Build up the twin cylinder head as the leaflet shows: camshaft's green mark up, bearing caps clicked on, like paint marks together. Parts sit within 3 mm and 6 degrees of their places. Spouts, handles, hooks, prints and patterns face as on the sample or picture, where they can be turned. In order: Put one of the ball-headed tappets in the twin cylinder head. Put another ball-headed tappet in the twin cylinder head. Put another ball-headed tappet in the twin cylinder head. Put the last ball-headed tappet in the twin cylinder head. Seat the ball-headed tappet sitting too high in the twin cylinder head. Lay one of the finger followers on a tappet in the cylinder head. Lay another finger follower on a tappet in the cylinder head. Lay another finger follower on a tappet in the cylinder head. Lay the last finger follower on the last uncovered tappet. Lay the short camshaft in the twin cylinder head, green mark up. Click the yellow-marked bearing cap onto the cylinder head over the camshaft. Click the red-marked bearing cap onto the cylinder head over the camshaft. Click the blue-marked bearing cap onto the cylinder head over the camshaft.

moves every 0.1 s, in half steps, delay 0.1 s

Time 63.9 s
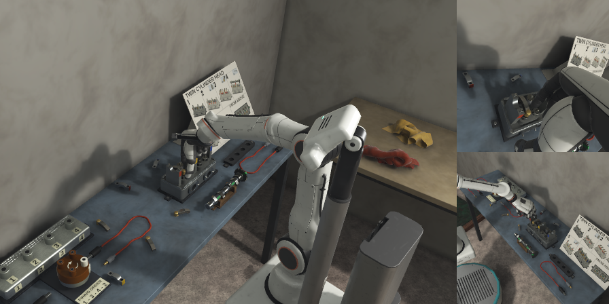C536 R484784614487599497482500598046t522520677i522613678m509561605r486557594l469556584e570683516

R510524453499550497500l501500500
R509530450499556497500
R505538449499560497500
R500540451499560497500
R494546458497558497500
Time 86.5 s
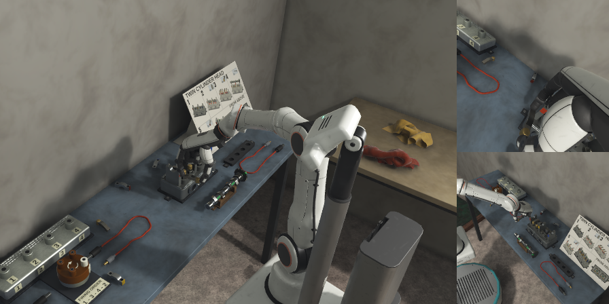C536 R491785609495599487408501538036t522528677i521606678m509564589r486560580l469559573e569684522

R509474601503510499500
R507480602502510501500
R502490603502510501500
R498502603502510501500
R494524595502512501500
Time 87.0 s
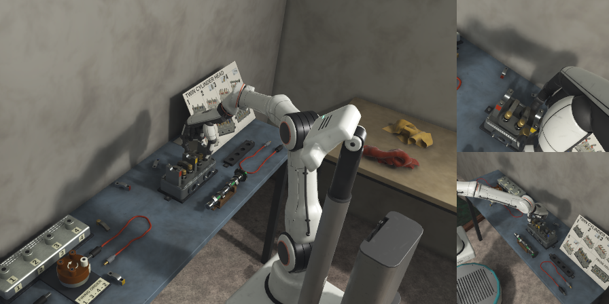C536 R492781637494599487411501546036t522528677i521606678m509564589r486560580l469559573e564688540

R495546581502510501500
R495556551504508501500
R498556525504508501500
R499534504
hold
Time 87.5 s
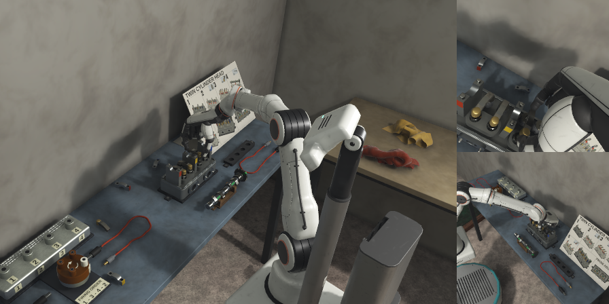C536 R491793653493599487415501553036t522528677i521606678m509564589r486560580l469559573e559697556

hold
hold
hold
hold
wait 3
R501506496503500499500
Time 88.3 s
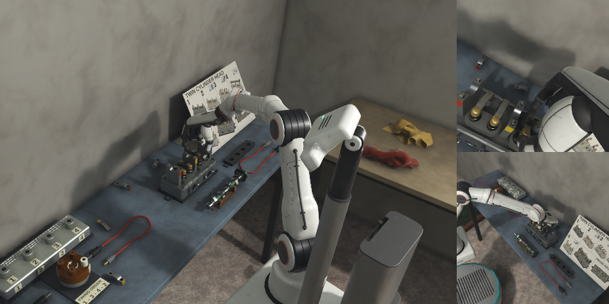C536 R490794653493599488415500553036t522528677i521606678m509564589r486560580l469559573e559697555

R501514496
R501518496
R503516499
hold
hold
